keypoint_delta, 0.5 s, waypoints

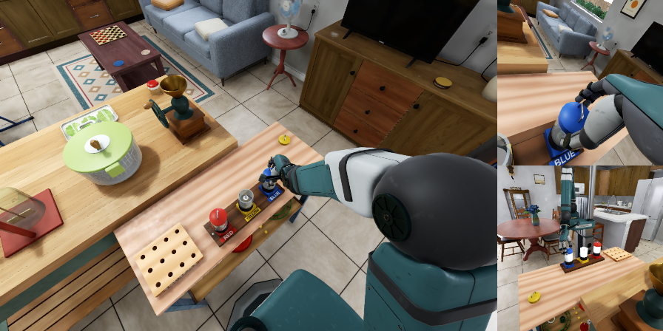R 82 667 394, -28 96 8, 18 -3 98, 63, tips 14 8 124, 24 85 126, 6 86 125. Base. Head 50 57. Camera 805, 0 84 54, 100 0 0

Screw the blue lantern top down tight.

R432504477696493565567492523t500501500i500499500m501499500 B500500500
